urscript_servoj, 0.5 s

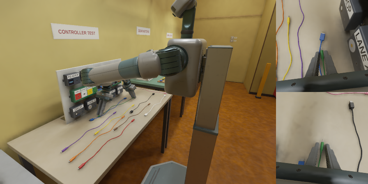R joints 84 31 -118 97 -107 89 -11, 566 -301 16, -7 -49 -87, -99 13 0, 23. L joints 77 12 -106 80 -109 99 -16, 615 137 21, -1 50 -86, 100 2 0, 18. Torso joints 777. Base. Camera -108 846 564, 45 -82 -35, -88 -48 1
servoj([1.4615, 0.5367, -2.0543, 1.6867, -1.8597, 1.5616, -0.1871]) # right
rq_move(209) # right
servoj([1.3413, 0.2063, -1.8414, 1.3955, -1.9043, 1.7277, -0.2844]) # left
rq_move(219) # left
set_torso([0.777])
set_base([0.000, 0.000, 0.0000])

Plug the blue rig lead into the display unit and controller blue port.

servoj([1.4754, 0.5440, -2.0496, 1.7045, -1.8503, 1.5734, -0.1849]) # right
rq_move(255) # right
servoj([1.3530, 0.2109, -1.8356, 1.4189, -1.8928, 1.7445, -0.2730]) # left
rq_move(255) # left
set_base([0.000, 0.000, 0.0004])
